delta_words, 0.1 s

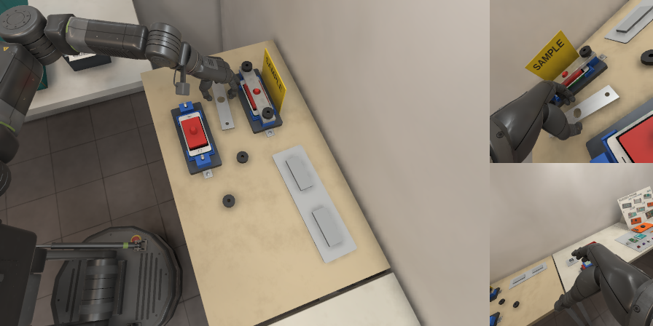R -126 361 -248, 35 60 72, 92 -7 -39, 96, tips 15 -12 123, 21 106 124, 4 106 125, -13 107 122, -28 104 102. L -51 644 461, 3 100 1, -97 3 -24, 46, tips 15 -16 124, 23 -77 125, 6 -77 125, -10 -40 66, -22 -39 59. Camera 1525, 3 93 37, 100 -3 0

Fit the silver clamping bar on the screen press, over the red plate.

R right 0 L down 13 away 1 open 1t500500500i500500500m500500500r500500500l500500500
